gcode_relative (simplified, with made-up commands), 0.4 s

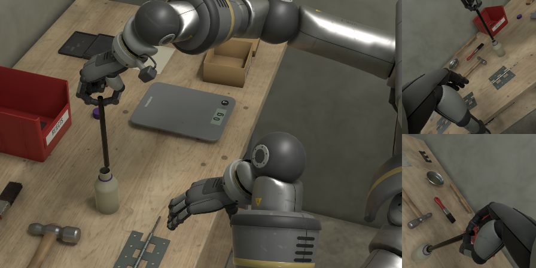R 720 81 263, 6 -5 -100, 96 28 4, 0, tips 15 30 91, 16 46 92, 5 38 53, -8 36 47, -19 35 43. L 462 259 228, 0 0 -100, -100 0 0, 81, tips 13 10 103, 18 -89 104, 3 -90 105, -11 -90 102, -24 -88 86. Camera 281 934 1007, 21 -73 -65, -95 -30 3

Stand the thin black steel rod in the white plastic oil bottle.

T1 G91 G1 X3.4 Y3.7 Z-7.7
T2 G91 G1 X0.0 Y0.1 Z0.0
